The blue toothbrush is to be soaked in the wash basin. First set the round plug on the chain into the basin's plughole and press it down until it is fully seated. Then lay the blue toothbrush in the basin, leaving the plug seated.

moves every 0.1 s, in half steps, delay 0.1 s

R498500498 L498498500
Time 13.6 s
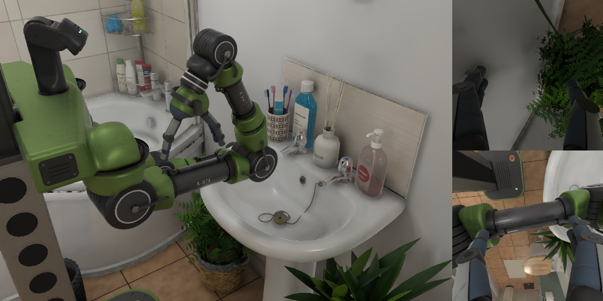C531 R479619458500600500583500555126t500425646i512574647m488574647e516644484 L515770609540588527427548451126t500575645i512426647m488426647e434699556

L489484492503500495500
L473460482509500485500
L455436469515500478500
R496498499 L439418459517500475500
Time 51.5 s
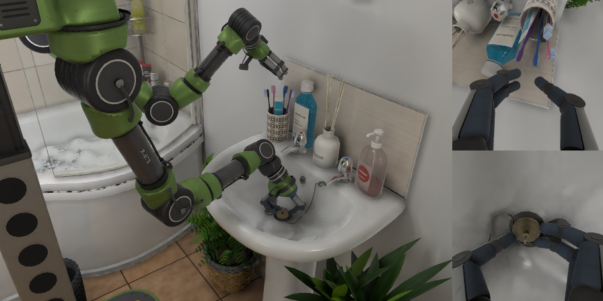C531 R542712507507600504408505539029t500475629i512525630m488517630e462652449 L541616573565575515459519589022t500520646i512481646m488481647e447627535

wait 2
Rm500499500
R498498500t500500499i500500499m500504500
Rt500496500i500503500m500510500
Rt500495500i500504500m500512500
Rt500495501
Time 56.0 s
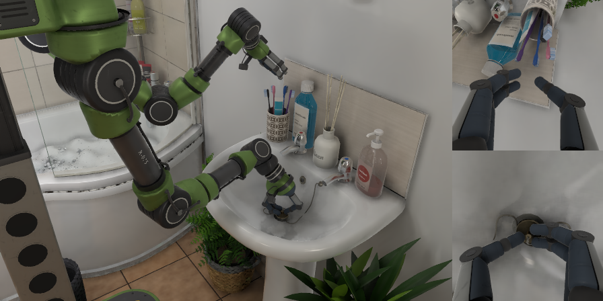C531 R542710505512599502408510538008t500487629i512512630m488512630e460652448 L541616573565575515459519589022t500520646i512481646m488481647e447627534

R498500500
Ri500502502
hold
Rt500498502
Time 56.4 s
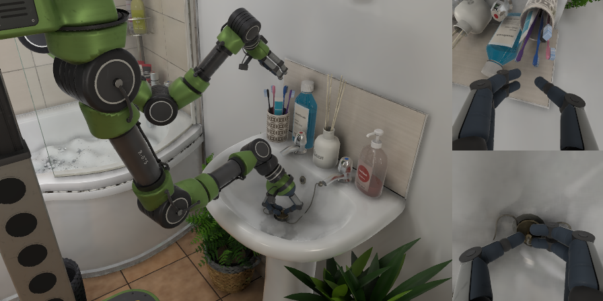C531 R542710505511599502408510538008t500487629i512512630m488512630e460653448 L541617573565575515459519589022t500520646i512481646m488481647e447627535

Rm500501502
hold
hold
R496502499
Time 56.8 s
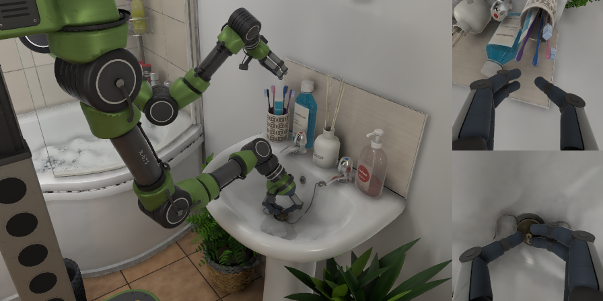C531 R542710505511599502408510538009t500486630i512513631m488512631e460653448 L541617573565575515459519589022t500520646i512481646m488481647e447627535

R496498499m500501501
R496494497
R496484497i500501501
R496470497
R494456499t500501499i500499499m500500499
R494446499i500499499
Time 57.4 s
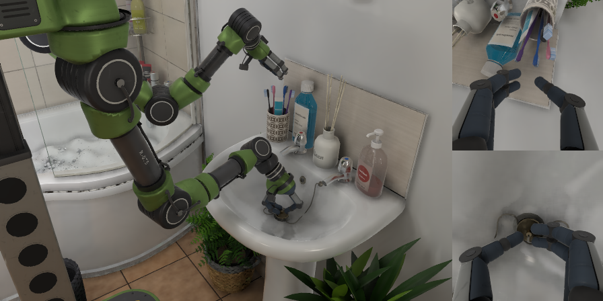C531 R542707505511599502408510538011t500485630i512513631m488513632e460653448 L541617573565575515459519589022t500520646i512481646m488481647e447627534

R494450499
hold
hold
hold
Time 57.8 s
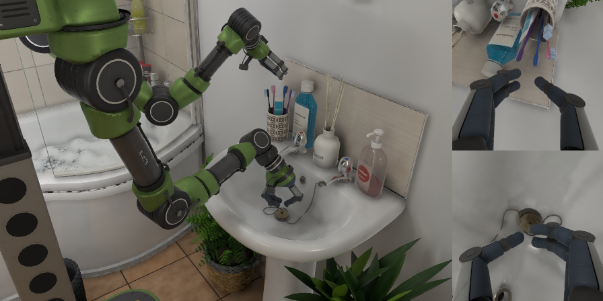C531 R541701505511599502408510538009t500486630i512513631m488512631e459653447 L541617573565575515459519589022t500520646i512481646m488481647e447627534

R498496500
hold
hold
R496470489t500492500i500508500m500509500 L502504502
R494440480t500483500i500517500m500517500 L507512507
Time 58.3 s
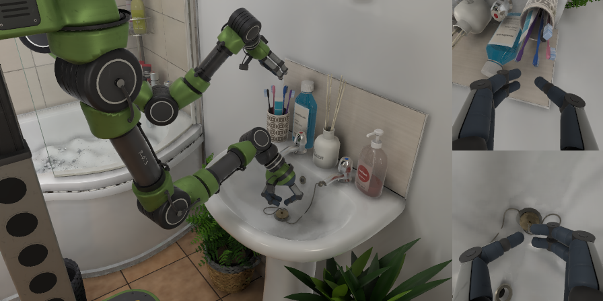C531 R541700505511599502408510538012t500485630i512514631m488514631e459653447 L541617573565575515459519589022t500520646i512481646m488481647e447627534

R493406466t500484500i500517500m500517500 L512518513500500502500
R493386452t500489500m500511500 L515524515
R499382433500500502500i500505500 L517524516
R504388411499502504500 L517528516500500502500
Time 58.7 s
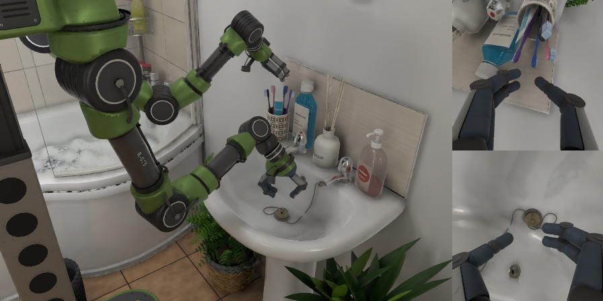C531 R541684498511599502408510538044t500469630i512530631m488530631e459653445 L544620575564575514458518589022t500520646i512481646m488481647e447626535

R510404392499502506500 L517528516
R514418378498500508500 L515530515500500502500
R518430371496500507500 L512532513498498502500
R521436367496500507500 L509532508
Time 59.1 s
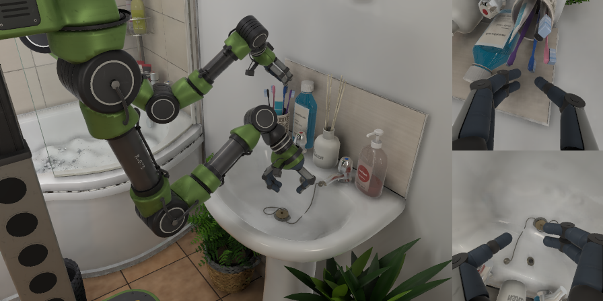C531 R543669478507600502408506539045t500468630i512530631m488530631e459654441 L547625578563576514458518589022t500520646i512481646m488481647e448626536

R521440365496500507500 L505532505
R521442365498500508500 L502528502500500500500
R521442367498500508500 L500526502
R519444375 L498520500
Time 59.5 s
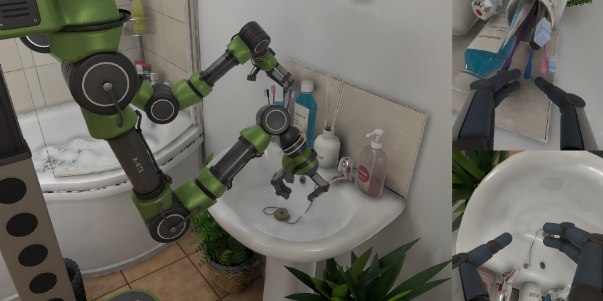C531 R547661458503600501408502539045t500468630i512530631m488530631e462654437 L547630578563576514457519589022t500520646i512481646m488481647e447627536

R516450389497500505500 L498516500
R512460409 L498512500
R508474440497500504500
R502484468
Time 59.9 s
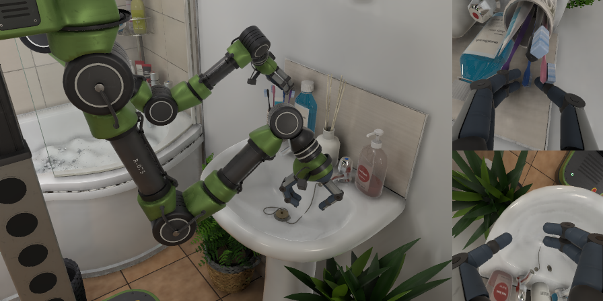C531 R549655445501600500408501539045t500468630i512530631m488530631e466653434 L547632578563576514458519589022t500520646i512481646m488481647e446628536

hold
L496500501
hold
hold
hold
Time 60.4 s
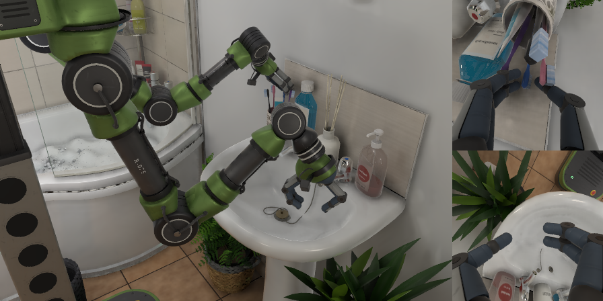C531 R549655443500600500408500539045t500468630i512530631m488530631e467653434 L547632578563576514458519589022t500520646i512481646m488481647e446628536

hold
hold
R497500504 L496498501
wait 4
Lt500495500i500505500m500505500
hold
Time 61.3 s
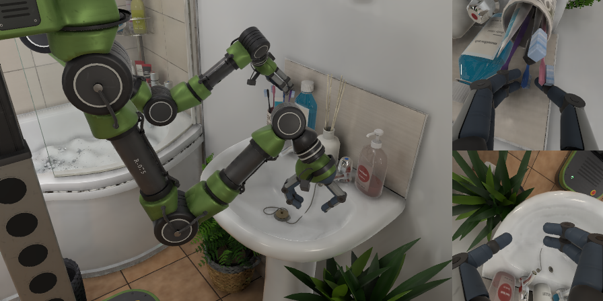C531 R549655444500600500408500539045t500468630i512530631m488530631e467653434 L547632578563576514458519589021t500519646i512482646m488482647e446628536

Lt500495500m500505500
Lt500495500i500505500m500505500
Lt500495500i500505500m500505500
Lt500495500i500505500m500505500
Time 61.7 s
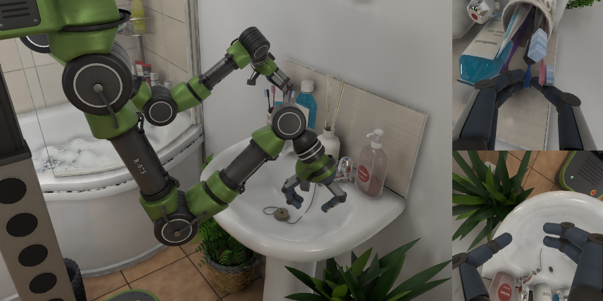C531 R549655444500600500408500539045t500468630i512530631m488530631e467653434 L547632578563576514458519589009t500513646i512487647m488488647e446628536

Lt500499500i500501500m500501500
Lt500496498i500503499m500503499
Lt500492496i500506497m500506497
Lt500490495i500507496m500508496
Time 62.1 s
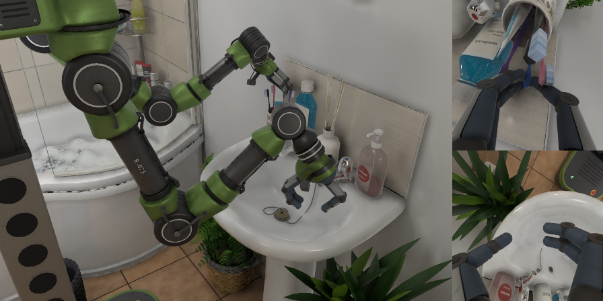C531 R549655444500600500408500539045t500468630i512530631m488530631e467653434 L547632578563576514458519589007t500512646i512488647m488488647e446628536

Li500507497m500507497
Li500508497m500507497
hold
Lt500491497
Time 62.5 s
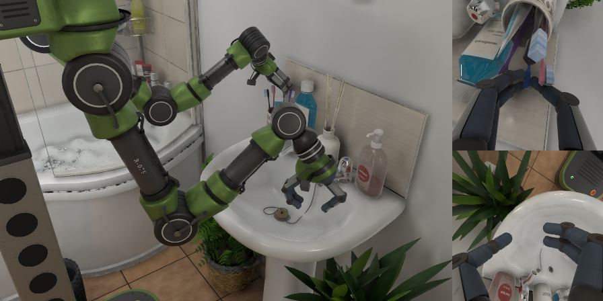C531 R549655444500600500408500539045t500468630i512530631m488530631e467653434 L547632578563576514458519589006t500512645i512488646m488489646e446628536

hold
hold
L496478501
L498452502
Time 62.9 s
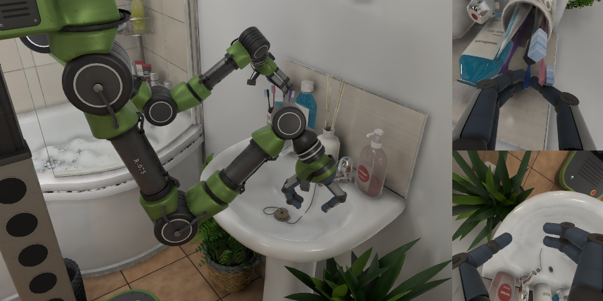C531 R549655444500600500408500539045t500468630i512530631m488530631e467653434 L547631578563576514458519589006t500512645i512488646m488489646e446628536

L498418502
L498392502
L493366503502500498500
L487346504504500493500
